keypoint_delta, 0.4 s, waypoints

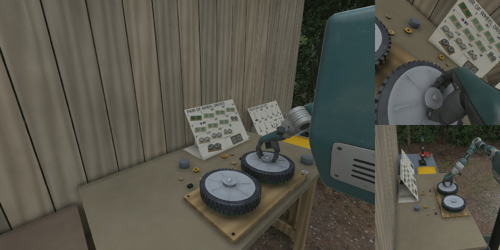R 332 402 723, 0 100 1, -61 0 79, 43, tips 16 17 125, 24 75 126, 6 74 126, -10 42 56, -22 41 51. Base. Camera 501, -2 31 95, 100 5 0

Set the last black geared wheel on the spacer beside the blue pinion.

R499492500508500491494500509t500495500i500506500m500508500r500499502l501498502
